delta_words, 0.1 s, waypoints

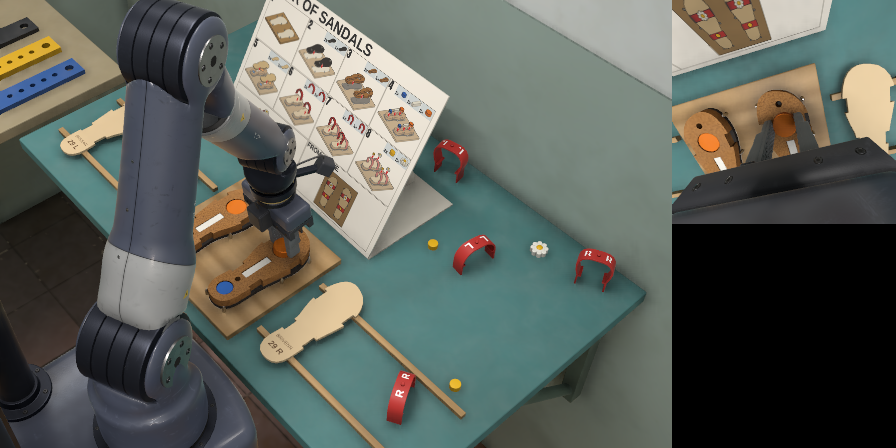R -80 1126 969, 7 100 7, 67 0 -74, 30. Base. Camera 1176, 0 75 67, 100 0 0

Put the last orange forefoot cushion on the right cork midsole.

R down 1 near 1 tipaway 1 tipright 2 close 6 B500499500
